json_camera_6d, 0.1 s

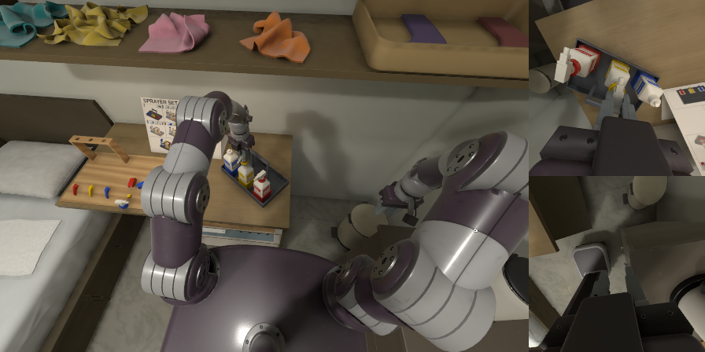R 401 117 674, 0 55 83, 99 9 -6, 31. L -89 -89 863, 0 54 84, -86 -43 28, 16. Base. Camera 909, 0 -55 -84
{"right": {"position": [0.401, 0.117, 0.674], "rotation": [0.110, -0.829, 0.549, 0.994, 0.093, -0.059], "gripper": 0.031}, "left": {"position": [-0.089, -0.089, 0.863], "rotation": [-0.511, 0.724, -0.463, -0.860, -0.428, 0.279], "gripper": 0.016}, "base": [0.000, 0.000, 0.000]}

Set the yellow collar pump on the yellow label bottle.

{"right": {"position": [0.401, 0.117, 0.674], "rotation": [0.110, -0.829, 0.549, 0.994, 0.092, -0.059], "gripper": 0.031}, "left": {"position": [-0.090, -0.083, 0.872], "rotation": [-0.517, 0.723, -0.458, -0.856, -0.436, 0.277], "gripper": 0.000}, "base": [0.000, 0.000, 0.000]}
